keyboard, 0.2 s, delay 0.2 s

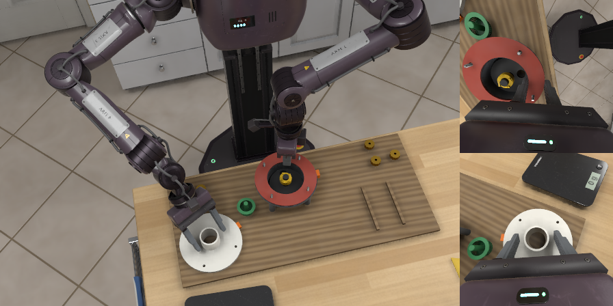R -163 1315 563, 39 79 -47, -77 0 -64, 72. L 51 1275 775, -1 100 0, 14 0 99, 32. Base. Camera 1366, -7 85 52, 100 8 0

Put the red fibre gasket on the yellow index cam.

R> f1 L> x10
